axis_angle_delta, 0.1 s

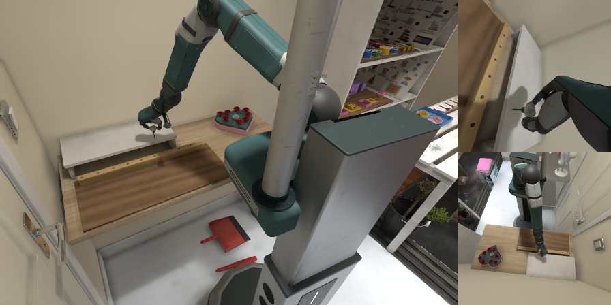R 605 312 152, 40 -21 -89, 47 88 0, 18, tips 15 23 124, 16 69 125, 6 43 69. Base. Camera -331 417 734, 70 -36 -61, -41 -91 6

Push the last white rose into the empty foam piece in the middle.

position: 2.3 -7.1 0.0; rotation: -0.04 0.00 -1.00 6.6; gripper: 1.5; thumb: 0.1 0.2 0.0; index: 0.0 -0.2 0.0; middle: 0.0 0.0 0.1
